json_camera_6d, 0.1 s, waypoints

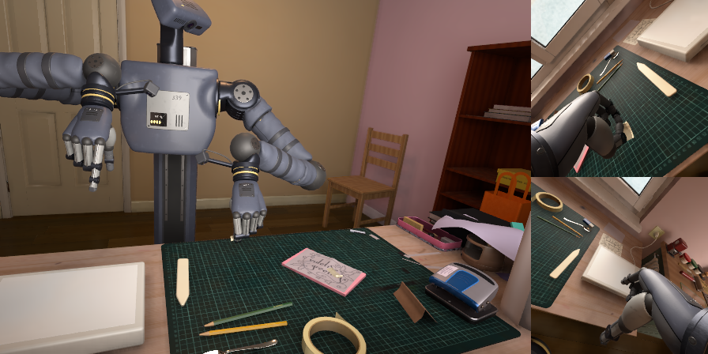R -331 -3 639, -10 94 33, 17 35 -92, 70, tips 15 -12 123, 15 102 125, 6 43 75, -10 40 66, -21 39 59. L -63 146 721, -9 95 30, -18 -31 93, 0, tips 17 -39 107, 20 -50 107, 7 -45 63, -10 -43 56, -22 -42 51. Camera 384, 9 -96 -27
{"right": {"position": [-0.331, -0.003, 0.639], "rotation": [0.981, 0.035, 0.192, 0.169, 0.347, -0.923], "gripper": 0.070, "thumb": [0.015, -0.012, 0.123], "index": [0.015, 0.102, 0.125], "middle": [0.006, 0.043, 0.075], "ring": [-0.010, 0.040, 0.066], "little": [-0.021, 0.039, 0.059]}, "left": {"position": [-0.063, 0.146, 0.721], "rotation": [-0.979, -0.032, -0.201, -0.181, -0.309, 0.934], "gripper": 0.000, "thumb": [0.017, -0.039, 0.107], "index": [0.020, -0.050, 0.107], "middle": [0.007, -0.045, 0.063], "ring": [-0.010, -0.043, 0.056], "little": [-0.022, -0.042, 0.051]}}

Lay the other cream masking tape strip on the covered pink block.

{"right": {"position": [-0.331, -0.004, 0.639], "rotation": [0.981, 0.035, 0.193, 0.169, 0.347, -0.923], "gripper": 0.070, "thumb": [0.015, -0.012, 0.123], "index": [0.015, 0.105, 0.123], "middle": [0.006, 0.044, 0.075], "ring": [-0.010, 0.040, 0.067], "little": [-0.021, 0.039, 0.059]}, "left": {"position": [-0.063, 0.147, 0.721], "rotation": [-0.978, -0.036, -0.203, -0.183, -0.301, 0.936], "gripper": 0.001, "thumb": [0.019, -0.052, 0.099], "index": [0.022, -0.039, 0.099], "middle": [0.007, -0.044, 0.063], "ring": [-0.010, -0.043, 0.055], "little": [-0.022, -0.042, 0.051]}}
